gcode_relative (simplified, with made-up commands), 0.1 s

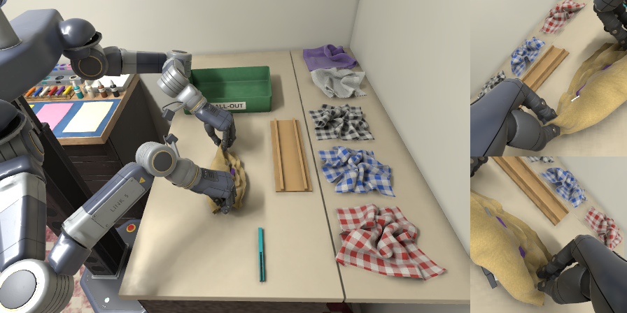R 507 -174 29, 3 1 -100, 97 25 3, 0, tips 16 40 125, 23 52 126, 7 52 126, -12 47 121, -28 49 109. L 503 20 49, 12 -3 -99, -94 31 -12, 0, tips 16 -37 124, 22 -51 126, 8 -51 126, -13 -47 122, -27 -49 109. Base. Camera 602 -637 641, -7 71 -70, 100 4 -7

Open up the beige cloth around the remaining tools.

T2 G91 G1 X-3.1 Y-0.3 Z-2.9 A0.2 B0.5 C0.9 S0.0
